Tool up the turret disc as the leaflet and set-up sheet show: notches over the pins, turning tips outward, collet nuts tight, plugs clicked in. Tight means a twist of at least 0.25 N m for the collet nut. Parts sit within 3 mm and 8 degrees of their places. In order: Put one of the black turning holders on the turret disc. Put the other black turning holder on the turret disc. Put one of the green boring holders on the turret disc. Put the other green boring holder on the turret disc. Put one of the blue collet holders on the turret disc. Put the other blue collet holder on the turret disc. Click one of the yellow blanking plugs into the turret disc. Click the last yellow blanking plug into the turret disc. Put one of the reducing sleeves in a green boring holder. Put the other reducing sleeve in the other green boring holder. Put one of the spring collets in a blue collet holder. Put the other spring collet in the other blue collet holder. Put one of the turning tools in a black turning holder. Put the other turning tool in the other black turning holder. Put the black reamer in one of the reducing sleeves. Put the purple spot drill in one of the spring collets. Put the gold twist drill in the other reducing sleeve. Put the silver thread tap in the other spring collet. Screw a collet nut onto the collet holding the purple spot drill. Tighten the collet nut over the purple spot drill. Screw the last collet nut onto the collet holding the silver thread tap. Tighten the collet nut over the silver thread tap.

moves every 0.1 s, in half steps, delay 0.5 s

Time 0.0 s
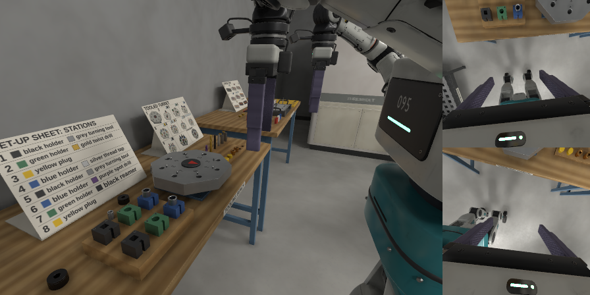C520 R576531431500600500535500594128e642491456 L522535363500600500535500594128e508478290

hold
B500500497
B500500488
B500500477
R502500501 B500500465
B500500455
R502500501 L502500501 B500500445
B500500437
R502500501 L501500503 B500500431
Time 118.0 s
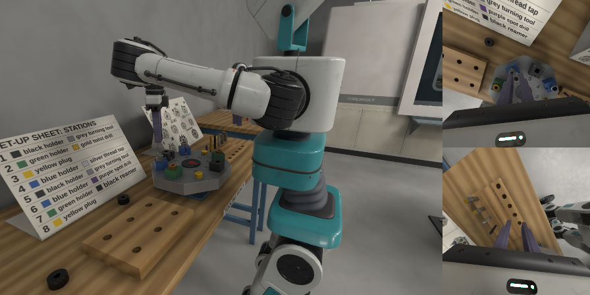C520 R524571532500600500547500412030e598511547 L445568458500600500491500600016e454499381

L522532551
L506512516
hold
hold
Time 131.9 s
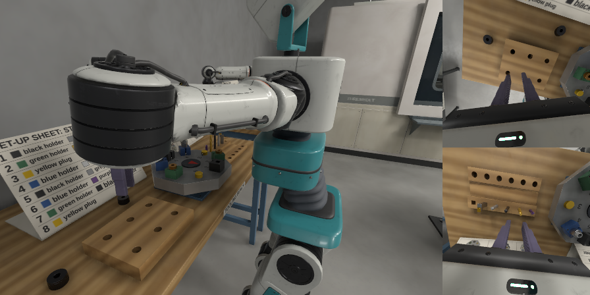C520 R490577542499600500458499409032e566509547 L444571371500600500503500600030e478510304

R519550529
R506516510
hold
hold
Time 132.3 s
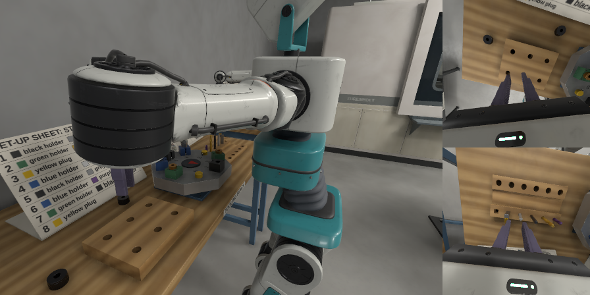C520 R504585563499600499458499409032e578512549 L444571371500600500503500600030e478510304

hold
hold
R496530498500498500500
R496558498
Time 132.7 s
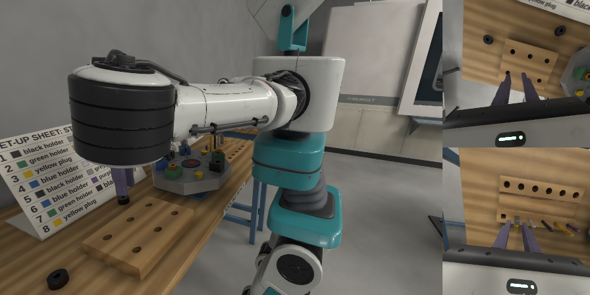C520 R507591566500600500458500409032e579514549 L444571371500600500503500600030e478510304

R498558499
R499542502
R500522500
hold
hold
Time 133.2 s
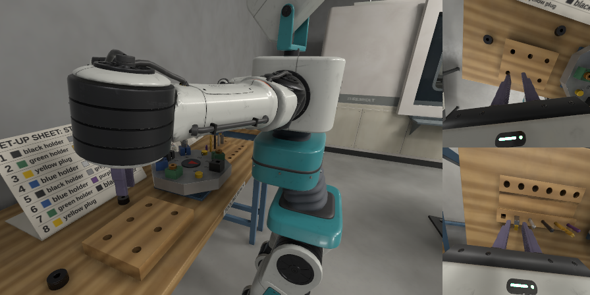C520 R506595566500600500459500409032e578516549 L444571371500600500503500600030e478510304

R500500500500500500468
hold
hold
hold
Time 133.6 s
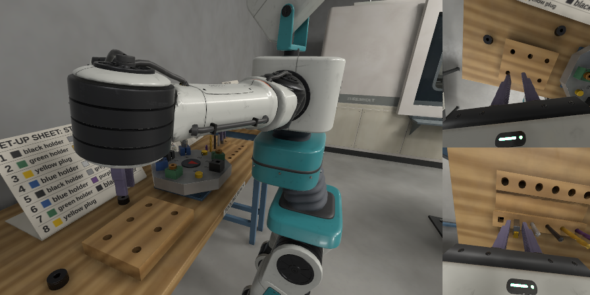C520 R506603566500600500459500409032e577517549 L444571371500600500503500600030e478510304

hold
hold
hold
hold
R500452500
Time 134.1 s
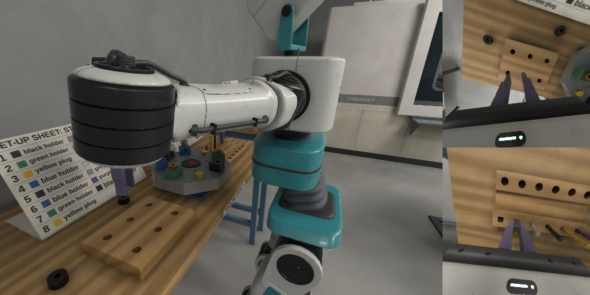C520 R506603566500600500459500409016e577517549 L444571371500600500503500600030e478510304

R500412500
R501430498
R501476498
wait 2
R498446490500468500500
R499396479500434500500
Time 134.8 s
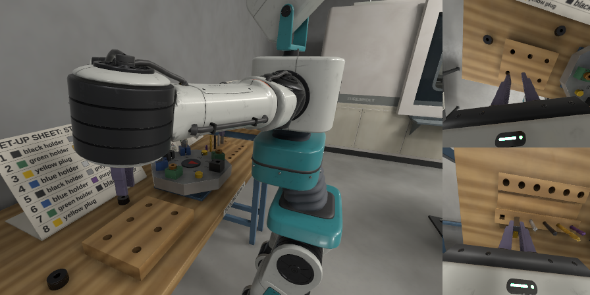C520 R506593566500600500459500409016e579515549 L444571371500600500503500600030e478510304

R496386456502420501500e505464498
R496404429500416500500e504468497
R494432406501416498500e496480498
R493456388499416497500e492484498
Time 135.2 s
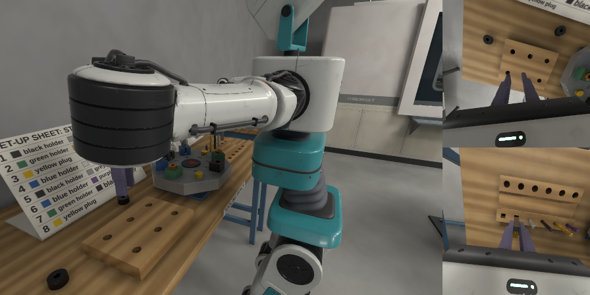C520 R506590566500600500461500408016e579513549 L444571371500600500503500600030e478510304

R493480379499414497500
R492494377498416499500
R491504374498416499500
R491504374498416499500
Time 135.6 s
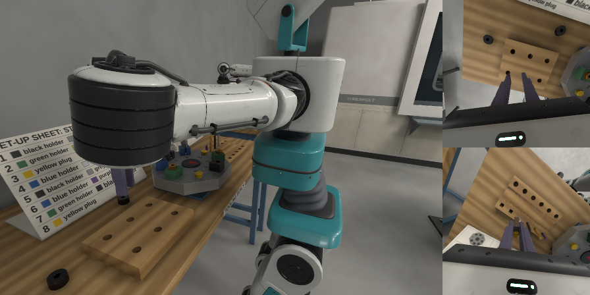C520 R506569557499600500513501401016e581508549 L444571371500600500503500600030e478510304

R492506372498416499500e444486491
R491506374498416499500
R493504375498416499500
R491504374498416499500
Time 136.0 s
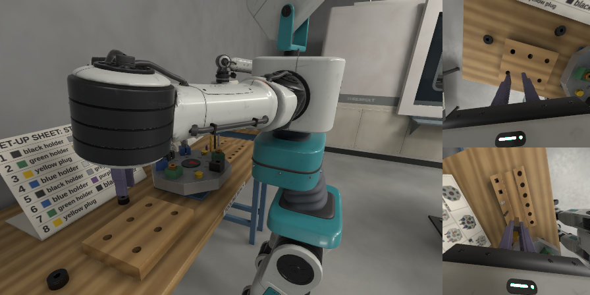C520 R504563528500600501576501434016e575505548 L444571371500600500503500600030e478510304

R493506375498416499500
R493506375498416499500e404488454
R493506375498416499500e402490445
R492510377498418499500e402498436
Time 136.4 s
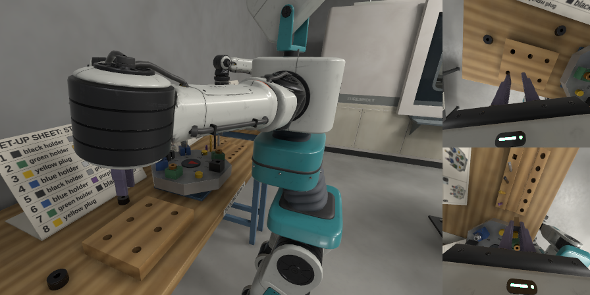C520 R503564501500600501600500493016e560502545 L444571371500600500503500600030e478510304

R491524383497422501500e409508430
R494534397497432501500
R496524438499460502500
R499508479
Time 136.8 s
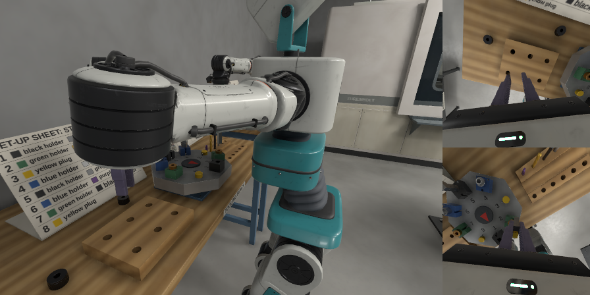C520 R502566474500600501584499555016e539500535 L444571371500600500503500600030e478510304

hold
R501500503498500499500
hold
hold
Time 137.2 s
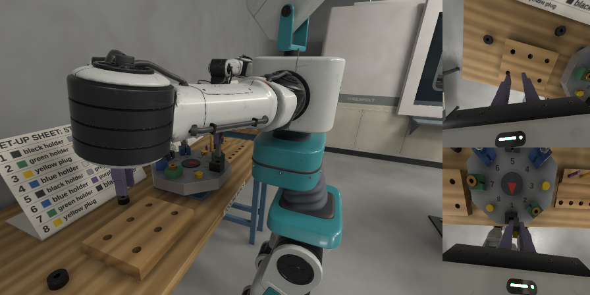C520 R501571450500600501543499590016e523502521 L444571371500600500503500600030e478510304

R497504501502502501500
R497510501
R498512499501502498500
R500510500
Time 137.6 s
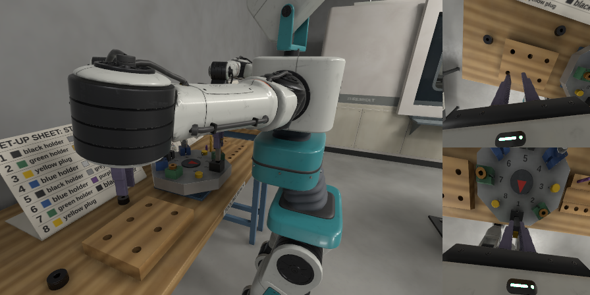C520 R501572449500600500541500591016e523503521 L444571371500600500503500600030e478510304

R499506502
hold
hold
hold
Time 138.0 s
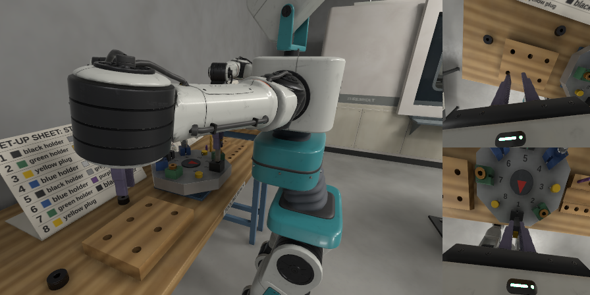C520 R500573449500600500542500591016e522504521 L444571371500600500503500600030e478510304

R498516499
R497532501
R499528502
R499516502499500502515
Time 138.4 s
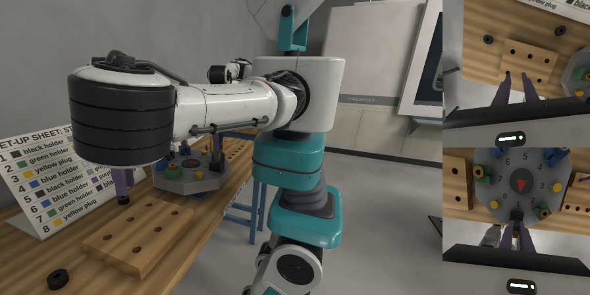C520 R500574450501600500542499591016e522504521 L444571371500600500503500600030e478510304

R500506500499500502512
hold
hold
R500500500
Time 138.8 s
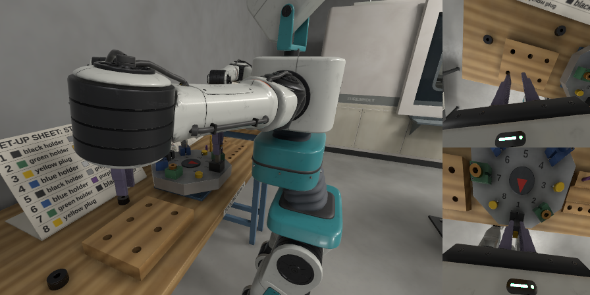C520 R500579450501600501542499591016e522506521 L444571371500600500503500600030e478510304

hold
hold
hold
hold
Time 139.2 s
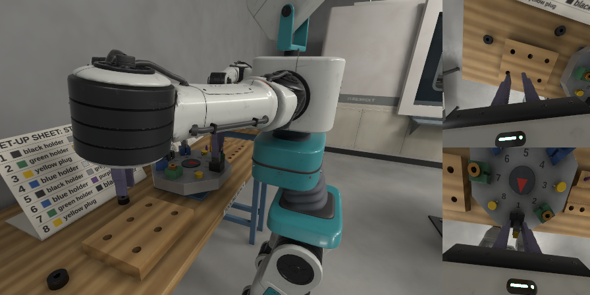C520 R500580450500600500542500591031e522508521 L444571371500600500503500600030e478510304

R501452503500506500500
R498408513500516500500
R498414546500528500500
R499446581501536498500
R498482606501540498500
R497508614500542500500e582506561
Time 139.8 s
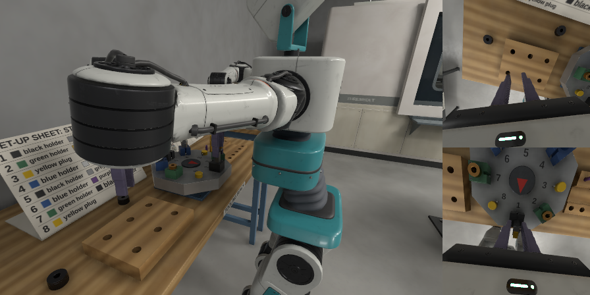C520 R500576450500600500544500590028e523505521 L444571371500600500503500600030e478510304

R497520614500542500500
R497520614502542501500
R499522615503542499500
R496520615503542499500
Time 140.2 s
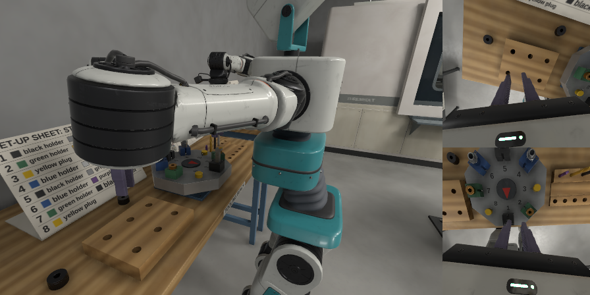C520 R499563465500600500565500576028e534500532 L444571371500600500503500600030e478510304

R496520615502540501500
R496520615502540501500
R497520614502542501500
R497520614502542501500
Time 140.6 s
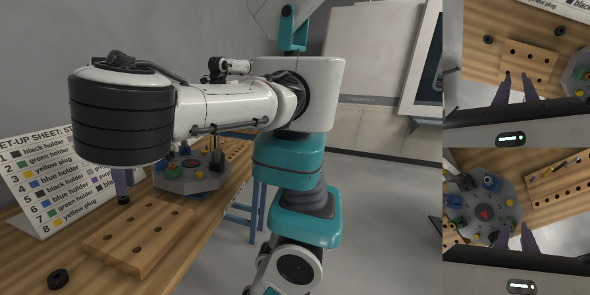C520 R498568490500600500586500552028e552504543 L444571371500600500503500600030e478510304

R497520614502542501500e535504506
R497526609502540501500
R497546594502538501500
R499566572502534501500
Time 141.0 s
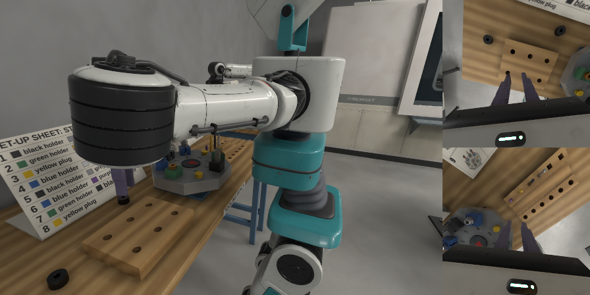C520 R497572516500600500597500523028e565509547 L444571371500600500503500600030e478510304

R499548539502520501500
R498516513502506501500
hold
hold
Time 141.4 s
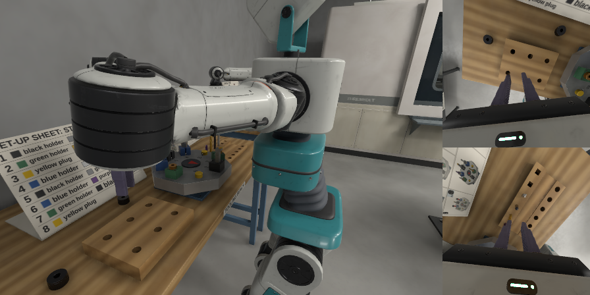C520 R496579539500600500600500492028e571511548 L444571371500600500503500600030e478510304

hold
hold
R497532496
R495564496498500499500
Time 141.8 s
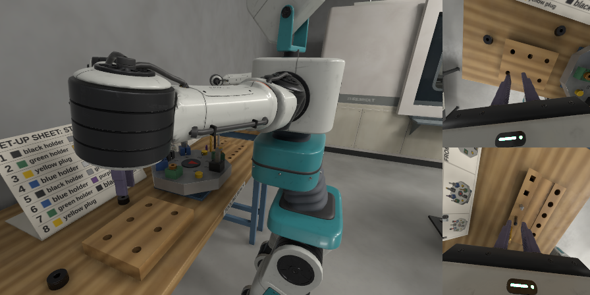C520 R496585544500600500598500483028e571513548 L444571371500600500503500600030e478510304

R497576496
R498568499
R498554499
R498540499
R500522500
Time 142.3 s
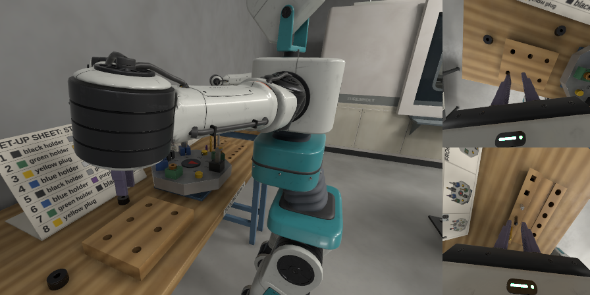C520 R496590544500600501599500483028e570516548 L444571371500600500503500600030e478510304

hold
hold
R500498500500498500472
hold
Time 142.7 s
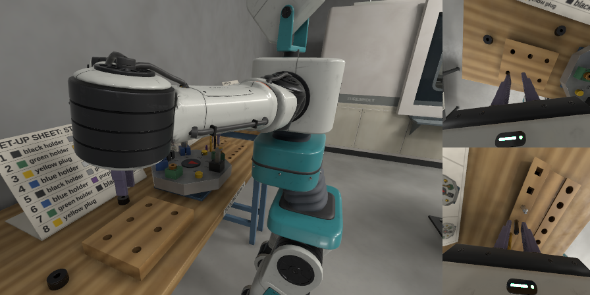C520 R496603543500600500599500483028e569519548 L444571371500600500503500600030e478510304

R500500500500500500500
hold
hold
hold
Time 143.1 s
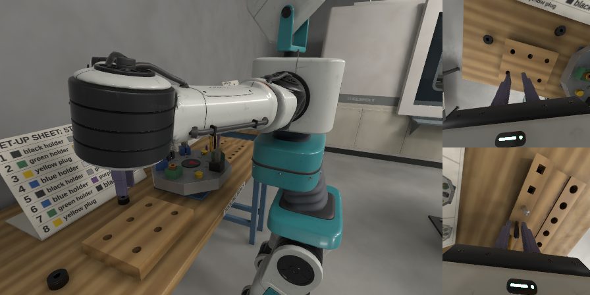C520 R496605543500600500599500483028e568520548 L444571371500600500503500600030e478510304

hold
hold
R500452500
R500412500e507464503
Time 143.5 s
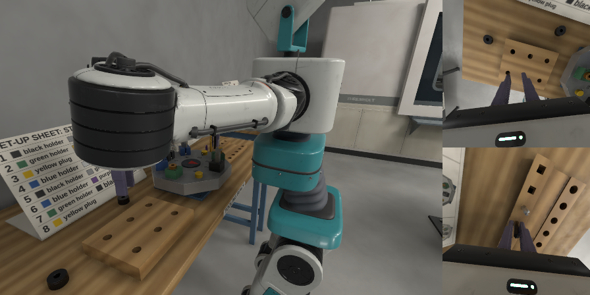C520 R496605543500600500599500483011e568520548 L444571371500600500503500600030e478510304

R500432500
R500478500
R500500500
hold
hold
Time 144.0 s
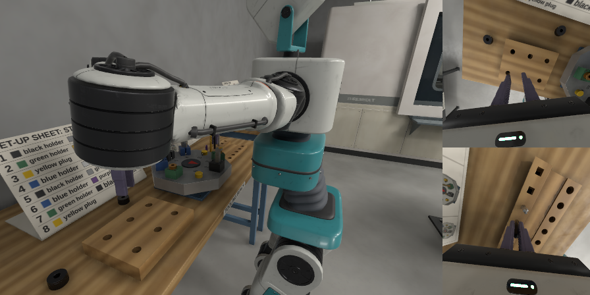C520 R496596543500600500599500483011e570517548 L444571371500600500503500600030e478510304

hold
R498450499500492500500
R498402499500486500500
R498384490500482500500
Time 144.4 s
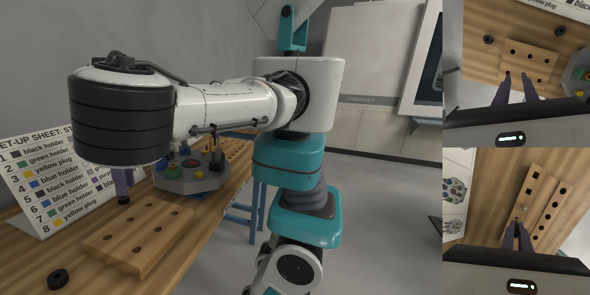C520 R496593543500600500599500483011e570515548 L444571371500600500503500600030e478510304

R493394477500480500500
R480424444501480498500
R469456412501482498500e454474489
R465482397500482500500e447478486
R463498392498480499500
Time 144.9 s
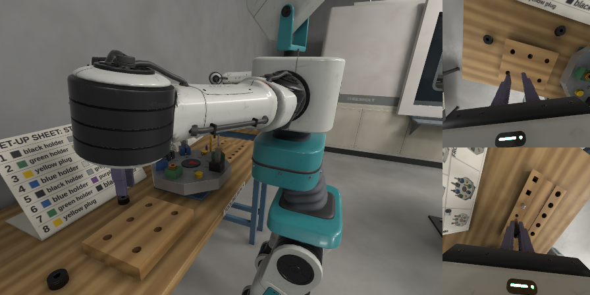C520 R495576543500600500600500492011e571511548 L444571371500600500503500600030e478510304

R463504392498480499500
R461506391499482502500
R462504389499482502500
R464504390498482499500
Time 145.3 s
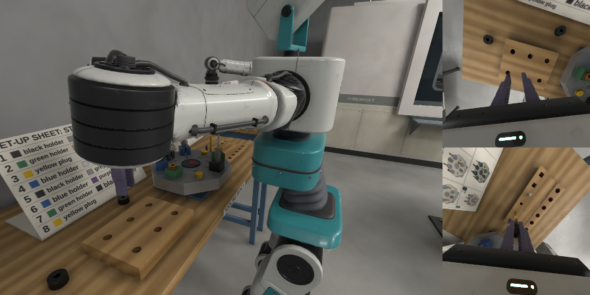C520 R490565526500600501600500507011e562505546 L444572371500600500503500600030e478510304

R463504392498480499500
R463504392497480501500e428494450
R463504392499482502500e428492441
R463504392499482502500e431496436
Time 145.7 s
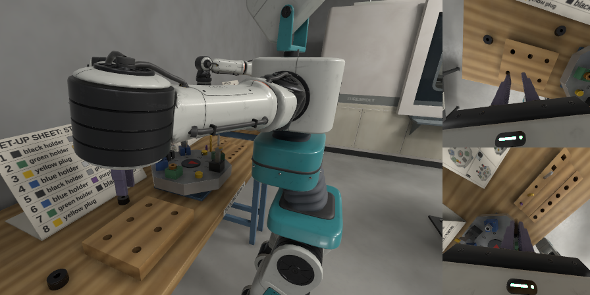C520 R483566505500600501598500520011e550504542 L444571371500600500503500600030e478510304

R461504391499480502500e432498428
R461504391499480502500
R463504392499482502500
R465504392499482502500
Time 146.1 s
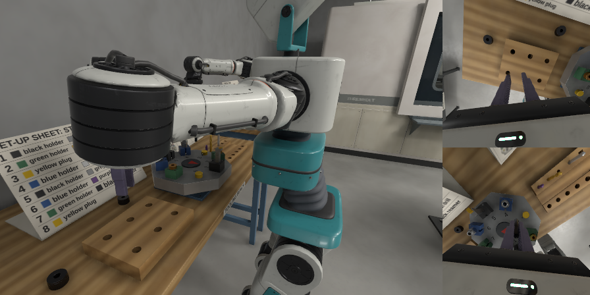C520 R474567478501600500594499535011e529503528 L444571371500600500503500600030e478510304

R465512397499482502500
R467518407499484502500
R481512442
R493504481
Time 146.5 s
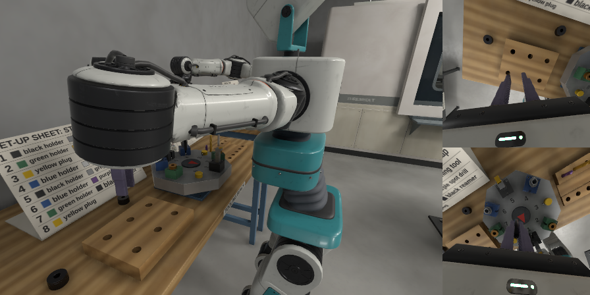C520 R466568453501600500587499548011e515503510 L444571371500600500503500600030e478510304

hold
hold
hold
hold
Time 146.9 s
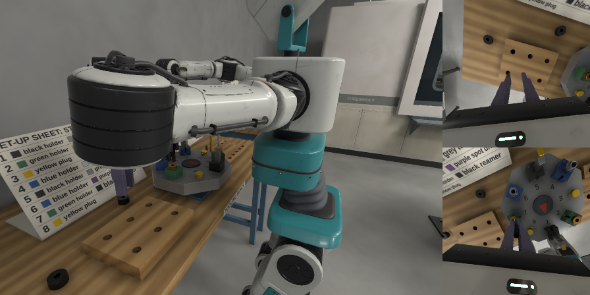C520 R460571434501600501582499558011e507505492 L444572371500600500503500600030e478510304

R500512500
R500522500500498500500
R500518500
hold
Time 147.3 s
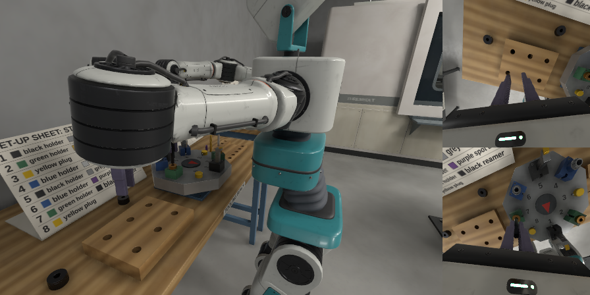C520 R460571434500600500582500558011e507505493 L444571371500600500503500600030e478510304

hold
hold
R500514500
R500528500
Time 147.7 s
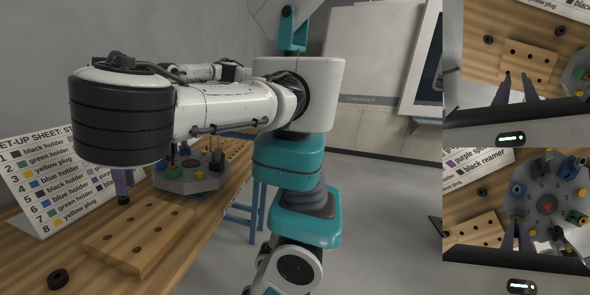C520 R460574434500600500581500558011e507506493 L444571371500600500503500600030e478510304

R500536500
R500532500
R500522500
R500512500500500500515
R500506500500500500513
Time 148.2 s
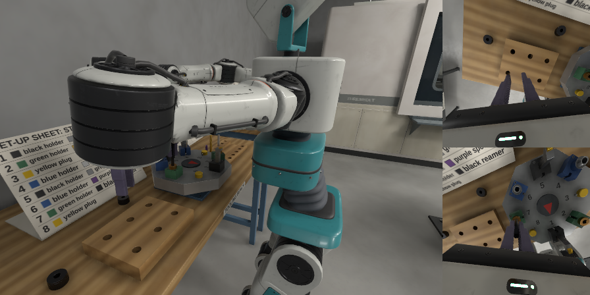C520 R460576434500600500581500558011e507508493 L444571371500600500503500600030e478510304

hold
hold
hold
hold
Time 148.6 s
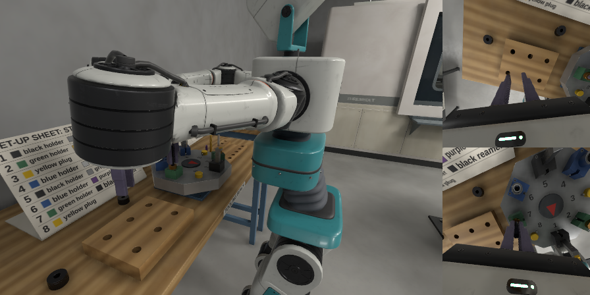C520 R460582434500600500581500558011e507511493 L444571371500600500503500600030e478510304

hold
hold
hold
R500448500
